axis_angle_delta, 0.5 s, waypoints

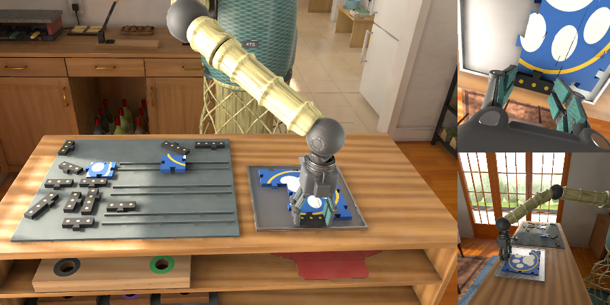R 880 162 39, 1 0 -100, -7 100 0, 69. Base. Camera 1680 -42 725, -85 -2 -53, -3 100 2

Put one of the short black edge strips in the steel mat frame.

position: -0.1 0.0 0.0; gripper: 8.2
base: 0.0 0.0 0.0
